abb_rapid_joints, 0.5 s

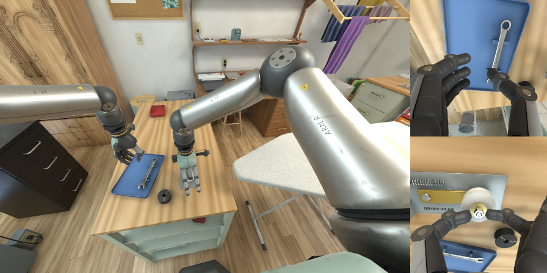R joints 114 4 -129 96 -51 21 -5, 516 -14 52, -1 1 -100, -100 -9 1, 19, tips 0 -19 129, 23 100 131, 0 18 130, -23 102 129. L joints 116 27 -130 86 -64 26 -141, 604 222 107, -1 -2 -100, -29 -96 2, 25, tips 0 23 145, 23 -21 146, 0 -21 147, -23 -21 147. Torso joints 653. Base. Head -11 42. Camera 138 -15 607, 73 -15 -67, -20 -98 0
T_ROB_R: MoveAbsJ [114.2,4.2,-128.6,95.6,-51.0,20.9,-5.0], vmax, fine, tool0;
T_ROB_R: g_MoveTo 19.3;
T_ROB_R: Set_thumb [0.0,-19.4,128.9];
T_ROB_R: Set_index [23.0,100.4,131.2];
T_ROB_R: Set_middle [0.0,17.6,130.2];
T_ROB_R: Set_ring [-23.0,102.5,129.1];
T_ROB_L: MoveAbsJ [115.8,27.2,-129.5,85.5,-64.2,25.6,-140.8], vmax, fine, tool0;
T_ROB_L: g_MoveTo 25.4;
T_ROB_L: Set_thumb [0.0,22.6,144.9];
T_ROB_L: Set_index [23.0,-20.7,146.3];
T_ROB_L: Set_middle [0.0,-20.5,146.6];
T_ROB_L: Set_ring [-23.0,-20.6,146.6];
Set_torso [652.8];
Set_base [0.0,0.0,0.0];
Set_head [-11.4,41.5];

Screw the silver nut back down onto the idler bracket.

T_ROB_R: MoveAbsJ [115.0,3.3,-129.6,95.6,-50.2,21.5,-65.7], vmax, fine, tool0;
T_ROB_R: g_MoveTo 19.4;
T_ROB_R: Set_thumb [0.0,-19.3,128.9];
T_ROB_R: Set_index [23.0,103.6,128.0];
T_ROB_R: Set_middle [0.0,17.4,130.5];
T_ROB_R: Set_ring [-23.0,102.2,129.4];
T_ROB_L: MoveAbsJ [115.9,27.2,-129.5,85.6,-64.2,25.6,-140.8], vmax, fine, tool0;
T_ROB_L: g_MoveTo 26.0;
T_ROB_L: Set_thumb [0.0,23.2,144.6];
T_ROB_L: Set_index [23.0,-20.6,146.2];
T_ROB_L: Set_middle [0.0,-20.6,146.5];
T_ROB_L: Set_ring [-23.0,-20.8,146.5];
